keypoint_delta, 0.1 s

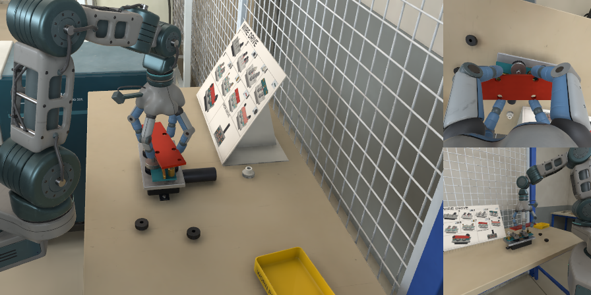R -110 639 997, 0 100 0, 36 0 93, 82, tips 0 -50 157, 50 0 157, 0 50 157, -50 0 157. Base. Camera 773, 3 54 84, 100 -6 0

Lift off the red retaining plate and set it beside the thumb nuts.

R505498470520500510481500490t500518496i471500492m500471492r530500492 B500500500
